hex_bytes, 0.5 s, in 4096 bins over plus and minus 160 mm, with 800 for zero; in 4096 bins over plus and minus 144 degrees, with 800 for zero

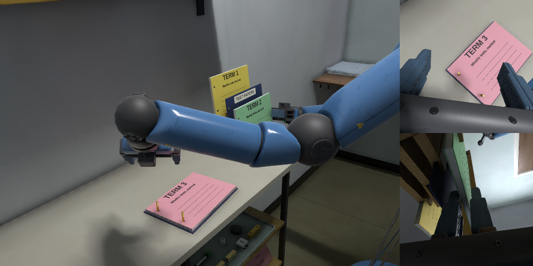R 238 447 1155, -66 -35 -67, 74 -15 -65, 16. L -125 360 684, -3 72 70, 100 5 0, 94. Base. Camera 1336, -2 41 91, 100 5 0

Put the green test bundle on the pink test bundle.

7A680082B800800800FEF800800800800800800002800800800
